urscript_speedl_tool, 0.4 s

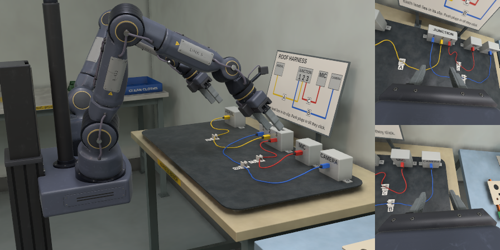R 244 376 1395, 62 78 6, 35 -21 -91, 60. L 93 374 1786, 63 78 6, 35 -21 -91, 60. Base. Camera 572, -1 25 97, 100 3 0

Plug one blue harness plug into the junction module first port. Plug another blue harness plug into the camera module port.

speedl(in_tool([-0.004, 0.001, -0.012, 0.00, 0.00, 0.00]), a=5) # right
rq_move(116) # right
speedl(in_tool([-0.005, 0.002, -0.011, 0.00, 0.00, 0.00]), a=5) # left
rq_move(116) # left
set_base([0.000, 0.000, 0.000])
